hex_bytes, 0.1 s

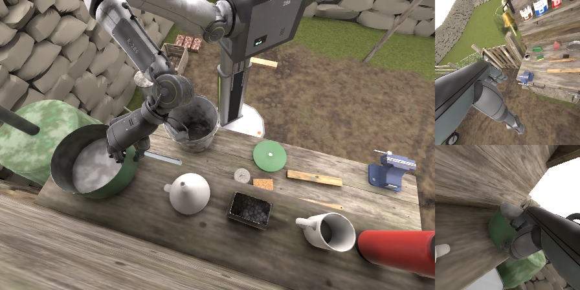R -247 527 183, -26 95 -18, -86 -32 -39, 2, tips 20 46 146, 25 68 149, 6 64 148, -14 61 143, -32 67 129. L 744 368 742, 0 100 0, -48 0 88, 114, tips 18 13 147, 25 -124 148, 5 -124 149, -15 -125 145, -33 -123 122. Camera 1109, 0 92 39, 100 1 0

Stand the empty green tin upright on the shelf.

80380F7D1800800800CC17F77BD80780183180080083B807800829806802830806800800800800800800000800800800800800800800800800800800800800800800
